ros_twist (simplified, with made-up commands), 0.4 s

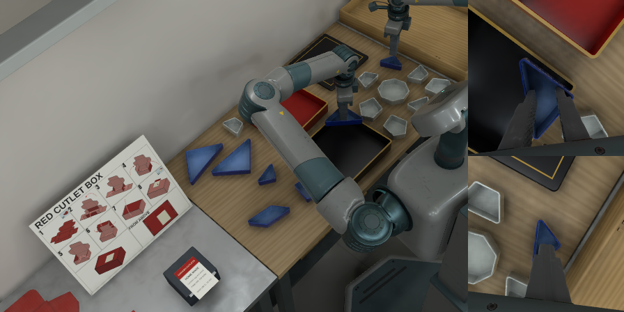R 626 -408 950, 0 0 -100, 48 -88 0, 0. L 521 -79 952, 0 0 -100, 81 -58 0, 29. Base. Camera -387 722 2419, 55 -23 -80, -56 -81 -15

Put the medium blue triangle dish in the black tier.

right_twist: {linear: {x: 0.002, y: 0.006, z: 0.001}, angular: {x: 0.00, y: 0.00, z: 0.00}}
right_gripper: {position: 0.000}
left_twist: {linear: {x: -0.001, y: 0.004, z: -0.001}, angular: {x: 0.00, y: 0.00, z: 0.00}}
left_gripper: {position: 0.033}
cmd_vel: {linear: {x: 0.000, y: 0.000}, angular: {z: 0.000}}
